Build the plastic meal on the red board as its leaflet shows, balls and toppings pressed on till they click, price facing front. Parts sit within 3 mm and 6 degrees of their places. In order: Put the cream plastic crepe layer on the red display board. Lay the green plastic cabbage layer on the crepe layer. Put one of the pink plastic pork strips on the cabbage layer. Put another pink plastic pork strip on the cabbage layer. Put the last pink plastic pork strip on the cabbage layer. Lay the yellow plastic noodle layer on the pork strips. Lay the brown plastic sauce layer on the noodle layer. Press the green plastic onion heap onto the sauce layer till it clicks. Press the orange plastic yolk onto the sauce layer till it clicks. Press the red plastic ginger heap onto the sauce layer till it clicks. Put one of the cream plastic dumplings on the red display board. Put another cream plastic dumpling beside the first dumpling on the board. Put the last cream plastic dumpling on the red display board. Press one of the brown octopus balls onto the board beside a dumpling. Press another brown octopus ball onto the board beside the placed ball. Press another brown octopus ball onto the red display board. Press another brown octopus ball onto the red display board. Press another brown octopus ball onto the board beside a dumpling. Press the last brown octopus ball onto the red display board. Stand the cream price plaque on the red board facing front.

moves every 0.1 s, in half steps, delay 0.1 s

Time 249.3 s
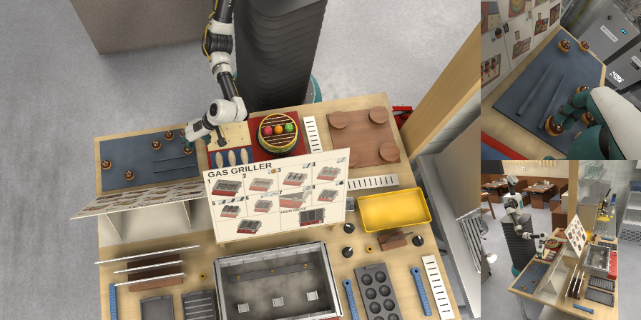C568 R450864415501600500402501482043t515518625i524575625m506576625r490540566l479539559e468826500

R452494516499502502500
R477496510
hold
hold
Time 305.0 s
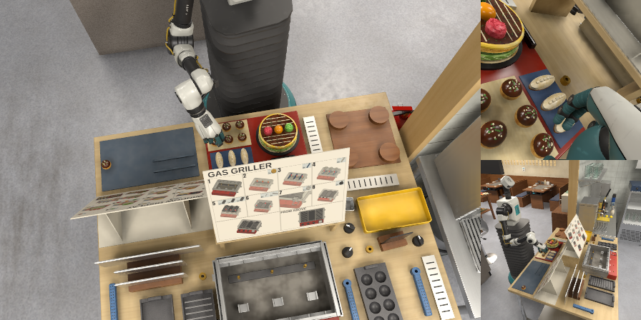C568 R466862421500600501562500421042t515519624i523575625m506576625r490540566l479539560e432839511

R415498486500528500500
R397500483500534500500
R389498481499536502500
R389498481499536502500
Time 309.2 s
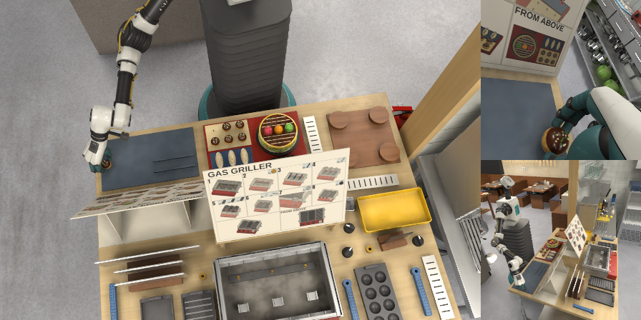C568 R364876399500600500454500411029t516524624i523568626m506568625r490540564l479539558e399813498

R502468501t500512497i499492498m500493498r500500497l501501497
R504442501t500512497r500500497
R503424503t500513497l500500498
R503440503t501514497r500500497l500500498
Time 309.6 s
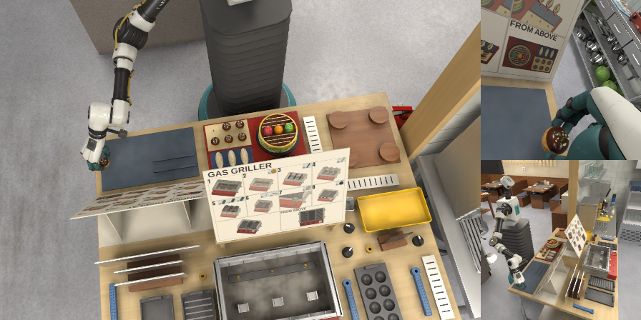C568 R364866399500600500454500411029t515524624i523568625m506567625r491540561l479540555e393808500

Rt501515497i499492498m500493498l500500498
Rt501516496r499501497l500501498
Ri499491498m500492497l500501498
hold
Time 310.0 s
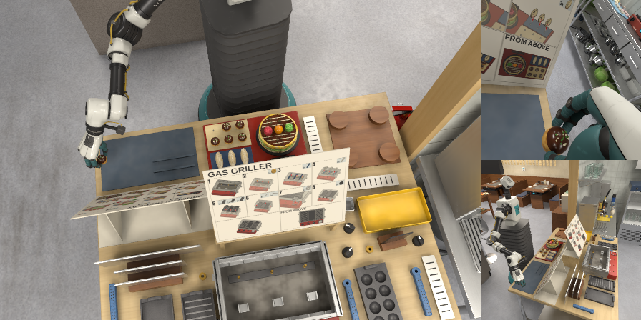C568 R364863399500600500454500411029t515524624i524568626m506567626r490541557l479541552e392806501

R515494506500496500500t501516496r500501499l500501499
R538492514500486500500t501517496
R564490523500474500500r500502499
R585492531500466500500
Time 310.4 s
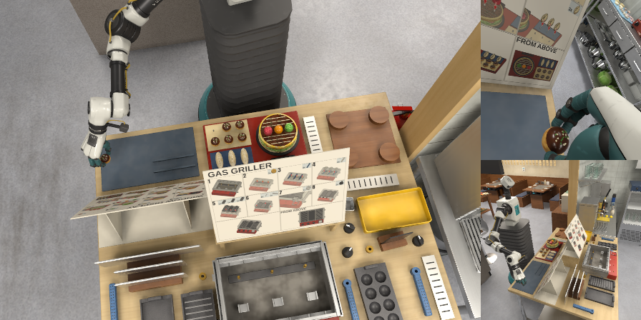C568 R371863401500600500462500408028t515524624i524567626m506567625r490542556l478542551e388804505

R598492535500460500500
R602494536500460500500
R604496536501458498500
R602498536501458498500
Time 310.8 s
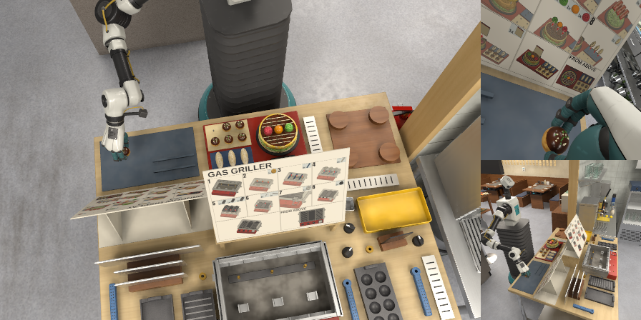C568 R391862408499600500489500401028t515524624i524567626m506567625r490543556l478542551e382796511

R600498535501460498500
R600498535501460498500
R603498534501460498500
R603500534502458501500
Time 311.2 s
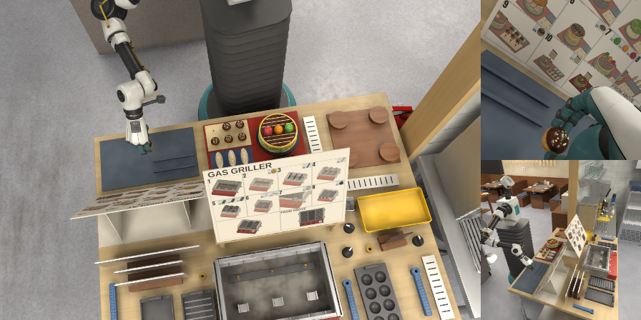C568 R411862415500600500517500401028t515524624i524567626m506567625r490543556l478542551e381795514

R601502533500458500500
R599502533501460498500
R601504533501460498500
R601506533500460500500
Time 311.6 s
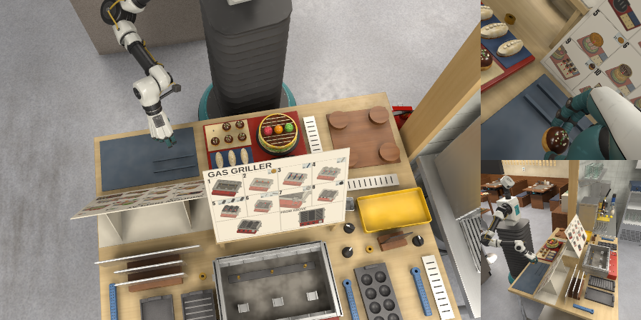C568 R431863422500600500544500410028t515524624i524567626m506567625r490543556l478542551e388808517

R601506533500460500500
R601508533500460500500
R601508531500460500500
R601510533502460499500
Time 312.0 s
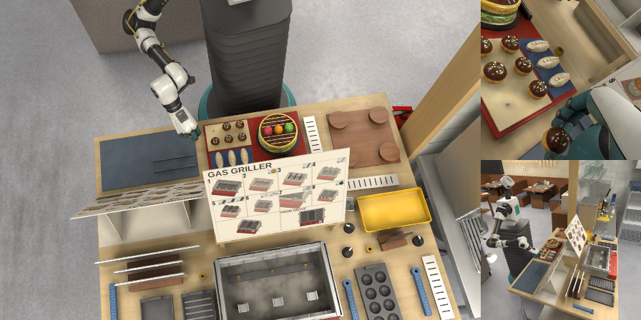C568 R451866429500600499567500426028t515524624i524567626m506567625r490543556l478542551e404826519

R590508528502464499500
R569506522500472500500
R544504514500482500500
hold
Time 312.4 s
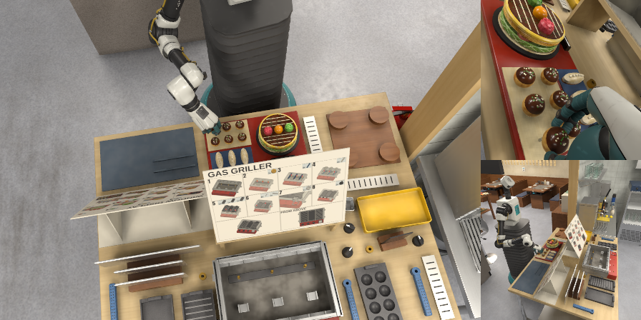C568 R466867434500600500581500442028t515524624i524567626m506567625r490543556l478542551e421836520

R504498501
hold
hold
hold
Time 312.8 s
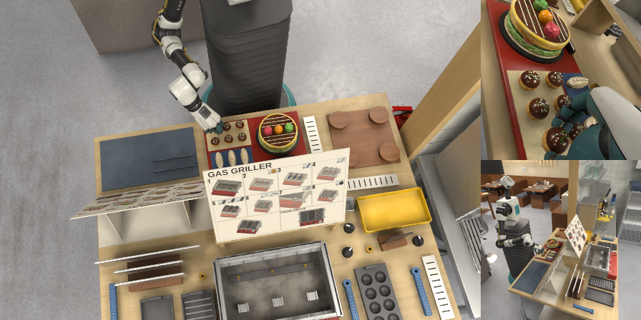C568 R466867434500600500581500442028t515524624i524567626m506567625r490543556l478542551e421836520

hold
hold
R502500499
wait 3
R501502502
R501508504
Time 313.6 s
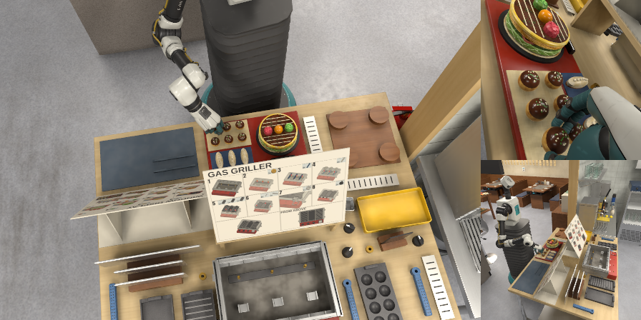C568 R466868434500600500581500442028t515524624i524567626m506567625r490543556l478542551e421836520

R501510504
R501510502
R502508501t502517495
R502506501
